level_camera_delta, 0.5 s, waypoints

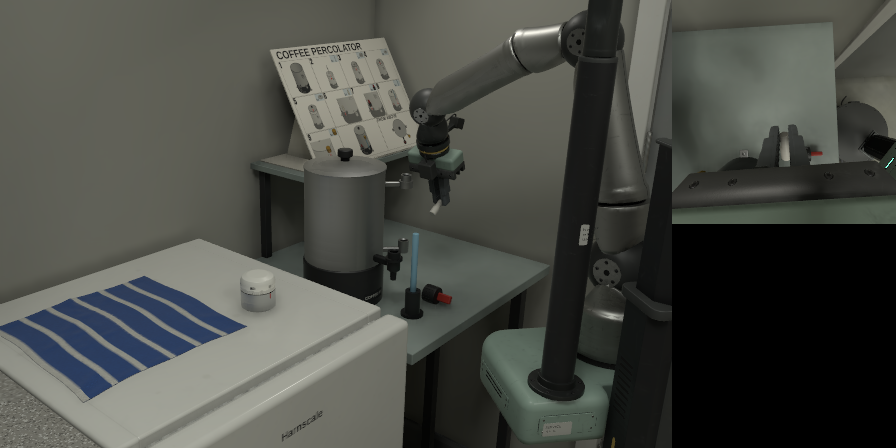R 235 479 1505, 21 94 26, 78 0 -63, 11. Base. Camera 686, 0 34 94, 100 -1 0

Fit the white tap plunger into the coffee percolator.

R456472424550464472489 B500500500
